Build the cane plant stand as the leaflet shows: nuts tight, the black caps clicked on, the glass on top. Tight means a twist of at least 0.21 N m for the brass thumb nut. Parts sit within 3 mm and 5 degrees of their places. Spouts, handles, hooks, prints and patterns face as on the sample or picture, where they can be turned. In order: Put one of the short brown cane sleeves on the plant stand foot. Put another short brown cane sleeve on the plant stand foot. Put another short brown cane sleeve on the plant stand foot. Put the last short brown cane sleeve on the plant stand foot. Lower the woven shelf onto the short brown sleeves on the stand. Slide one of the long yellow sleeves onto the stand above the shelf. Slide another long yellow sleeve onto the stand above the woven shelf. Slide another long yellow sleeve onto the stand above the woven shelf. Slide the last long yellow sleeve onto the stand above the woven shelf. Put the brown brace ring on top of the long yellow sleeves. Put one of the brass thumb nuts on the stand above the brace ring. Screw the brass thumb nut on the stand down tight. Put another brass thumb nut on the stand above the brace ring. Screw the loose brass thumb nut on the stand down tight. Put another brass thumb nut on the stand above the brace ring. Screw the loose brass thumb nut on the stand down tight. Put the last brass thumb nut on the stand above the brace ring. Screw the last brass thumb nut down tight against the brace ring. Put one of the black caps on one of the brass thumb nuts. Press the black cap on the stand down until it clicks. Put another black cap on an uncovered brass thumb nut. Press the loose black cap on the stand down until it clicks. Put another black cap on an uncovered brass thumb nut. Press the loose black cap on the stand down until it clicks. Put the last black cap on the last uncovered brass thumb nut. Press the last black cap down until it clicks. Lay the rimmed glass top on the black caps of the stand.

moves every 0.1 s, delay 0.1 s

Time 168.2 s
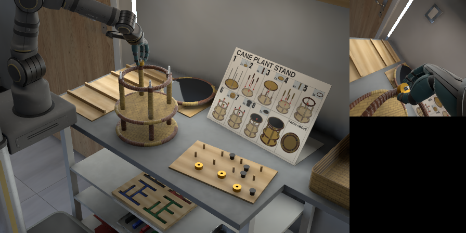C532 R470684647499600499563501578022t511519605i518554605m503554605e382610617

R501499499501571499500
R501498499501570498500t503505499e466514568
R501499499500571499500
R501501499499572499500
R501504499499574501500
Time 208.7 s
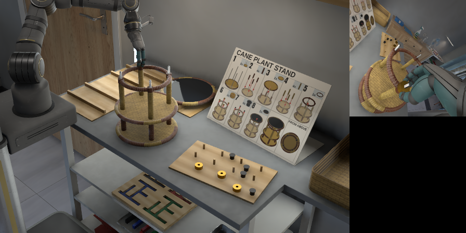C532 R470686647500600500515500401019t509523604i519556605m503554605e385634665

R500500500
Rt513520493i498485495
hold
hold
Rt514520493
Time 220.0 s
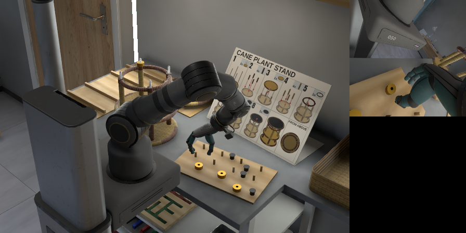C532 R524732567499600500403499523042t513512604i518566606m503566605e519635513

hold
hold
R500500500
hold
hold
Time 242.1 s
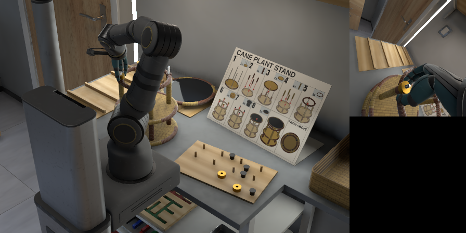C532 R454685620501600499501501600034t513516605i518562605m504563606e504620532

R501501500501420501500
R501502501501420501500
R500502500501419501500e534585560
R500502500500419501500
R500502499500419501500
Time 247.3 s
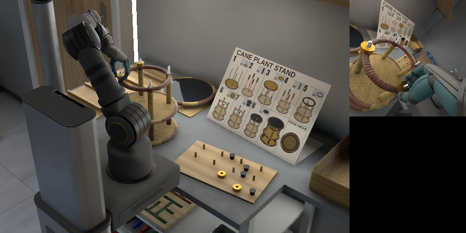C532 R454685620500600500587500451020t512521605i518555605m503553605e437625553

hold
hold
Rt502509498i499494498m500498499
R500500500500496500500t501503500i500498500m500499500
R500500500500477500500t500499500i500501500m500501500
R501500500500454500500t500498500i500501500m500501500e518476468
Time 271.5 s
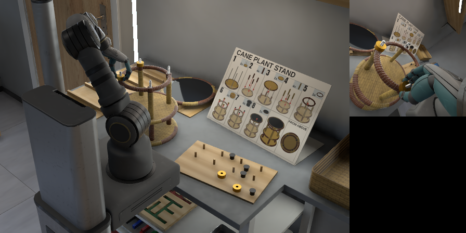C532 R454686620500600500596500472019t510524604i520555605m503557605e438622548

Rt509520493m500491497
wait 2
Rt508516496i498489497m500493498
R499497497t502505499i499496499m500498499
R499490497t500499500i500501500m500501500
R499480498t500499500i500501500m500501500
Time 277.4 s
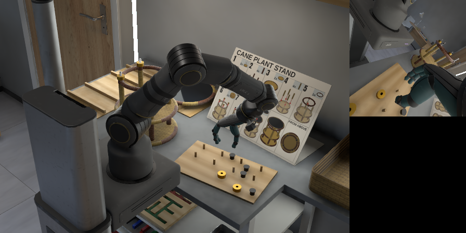C532 R543713555500600500412500548042t512512604i518567606m504567605e509624515

hold
hold
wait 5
R500511500
R500524500
R500541500
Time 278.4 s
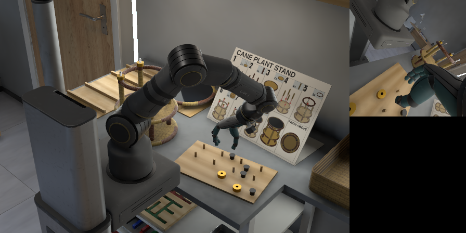C532 R543715555500600500412500547042t512512604i518567606m504567605e510625515

R500551501
R500550500
R500541501
R500526500
hold
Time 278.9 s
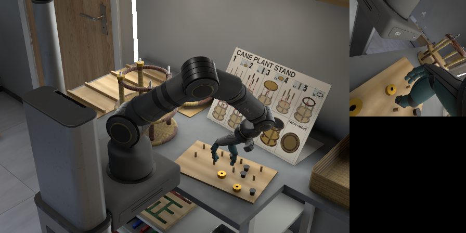C532 R543731555500600500412500547042t512512604i518567606m504567605e517632514

hold
hold
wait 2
R498506497
R496512494
R495518492
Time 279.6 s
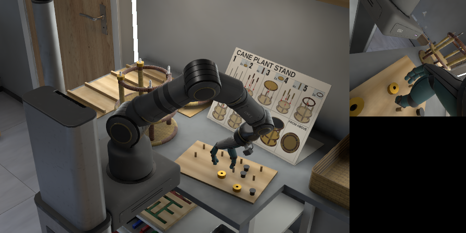C532 R542734555500600500412500547042t512512604i518567606m504567605e519635514

R496519493
R497518496
R498516498
R499511499
R500507500
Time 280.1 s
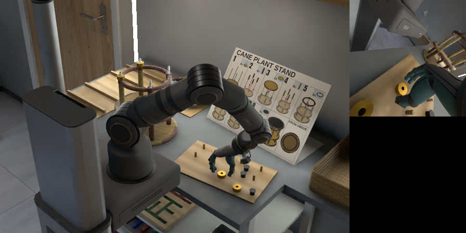C532 R541740553500600500412500547042t512512604i518567606m504567605e520637513

hold
hold
hold
Rt500505500i500495500m500495500
hold
Rt500505500i500494500m500495500
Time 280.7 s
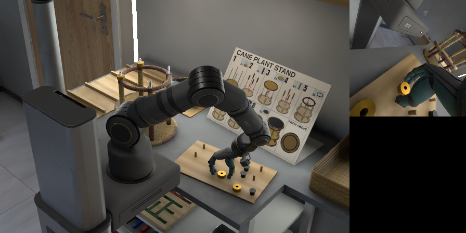C532 R541742553500600500412500547038t512514605i518565606m504565605e521638513

Rt500504500i500493500m500495500
Rt500504500i500493500m500495500
Rt500504500i500493500m500495500
Rt500504500i500492500m500494500
Rt500505500i500492499m500494500
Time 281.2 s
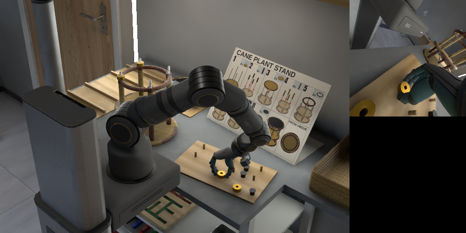C532 R541742553500600500412500547024t513520605i518557606m504556606e521638513

Rt500500499i500497499m500497500
Rt501505499i499495498m500499499
Rt501508498i499495498
hold
R500494500i500495499
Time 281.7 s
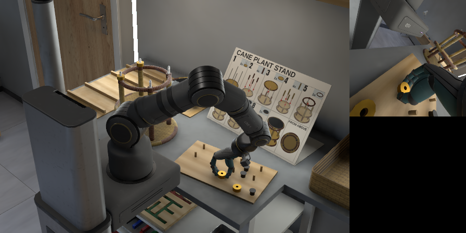C532 R541742553500600500412500547022t513520604i518555605m504555605e521638513

R500485500t500506499
R498474504500498500500
R495465510500496500500
R488457522500492500500
R480449536500487500500
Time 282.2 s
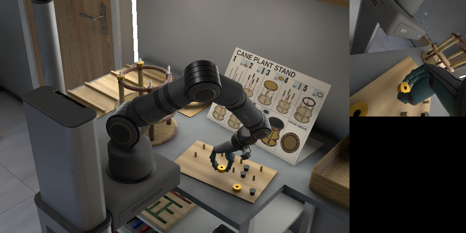C532 R540733555500600500410500544023t512520604i518555606m504555605e517633514

R472444549500483500500
R467442558500481500500
R463442563500480501500
R462444565500480501500
R461445567500479501500
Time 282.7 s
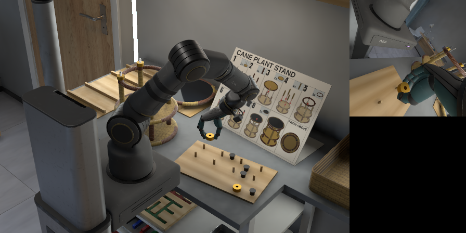C532 R530714573501600500403501525023t512520604i518555606m504555605e510625522

R461446568500479501500
R460447569500479500500
R460448569500480500500
R460449569500480500500
R459450570500480501500
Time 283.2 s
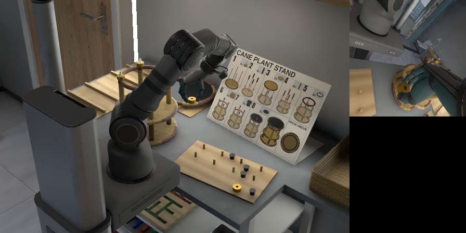C532 R514692602501600499400501495023t512520604i518555606m504555605e508624538

R459455569501480501500
R460461568501481501500
R465471560501483500500
R472481549500486500500
R480489533500491500500t502507499
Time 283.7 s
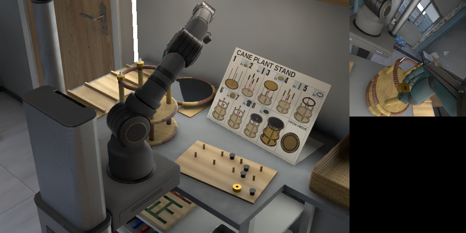C532 R500678626500600500404500471023t512520604i518555606m504555605e507633560

R489495518500495500500
hold
hold
R500499500
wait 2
R501502499501500500500
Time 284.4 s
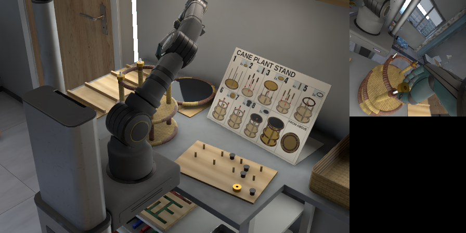C532 R497676631500600500406500467022t513520605i518555606m504555605e505637566

R501504499
R501506499
R501506499
R501507499
R501507499
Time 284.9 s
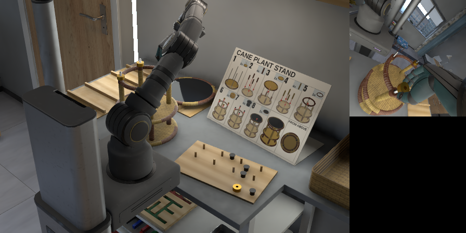C532 R497679631500600500406500467022t513520605i518555606m504555605e506637565

hold
hold
Rt500506499
hold
hold
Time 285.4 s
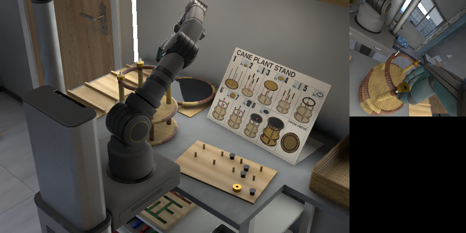C532 R497680631500600500406500467022t513520605i518555606m504555605e506637565

R500504499
R500509499
R500512499
R500513499500504501500
R500509500500523501500
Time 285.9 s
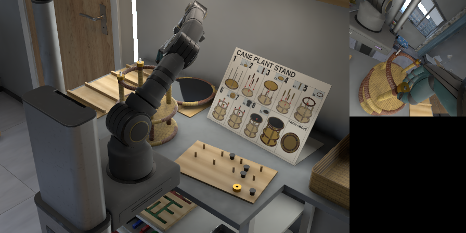C532 R497683630500600500405500468023t513520605i518555606m504555605e507637565

R500505500500545500500
R500501499500564500500
R500500499500574500500
R500500499500578501500
R501500499500579501500
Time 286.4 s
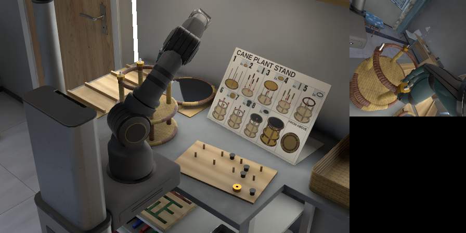C532 R496684631501600500404500529023t511519605i518554606m504555605e506627553

R501500499500579500500
R502501499500579500500t502508498i500498499m500498499
R502501499501574500500
R503501499501569500500
R502501499501564499500
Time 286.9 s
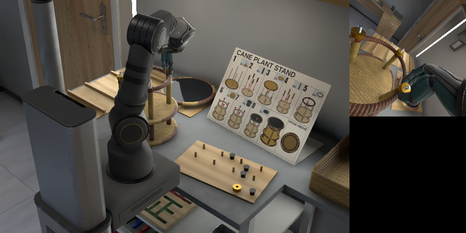C532 R496685631500600499482501598022t512522604i518555605m503557605e478611537

R502500499500560499500t502504499i499495499
R501499499501557499500e471499498
R501499499501554500500t502503500e474501504
R501498499501553499500i499493499e463504514
R502499499501553499500t501503500
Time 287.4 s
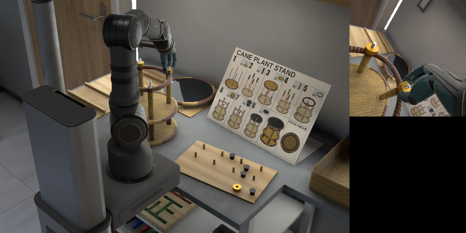C532 R496684631500600500554500584022t513523604i519557606m503558606e465611536

R502500499500558499500m500494498
R501501499499565499500
R501501499499572500500t499503499e439542557
R500501499499576500500
R499501498499578500500t498504499
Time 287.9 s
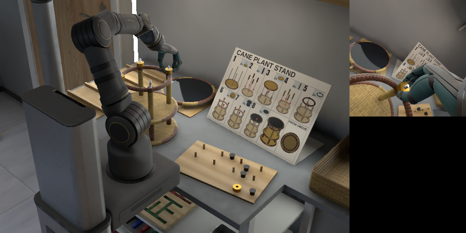C532 R497684631500600500596500527021t514521604i518556606m503555605e445618548

R498501498499579500500
R498501499499579500500m501499500e513551568
R498501499499579501500
R498501499498566501500
R498501498498544501500
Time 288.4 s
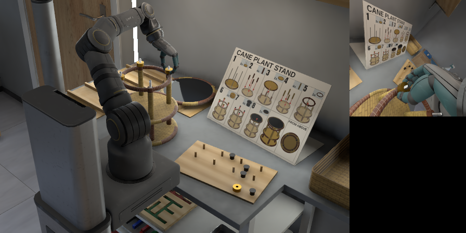C532 R497685631500600501566501425022t513520604i518555606m504555605e445640577

R497500499498523501500
hold
hold
hold
hold
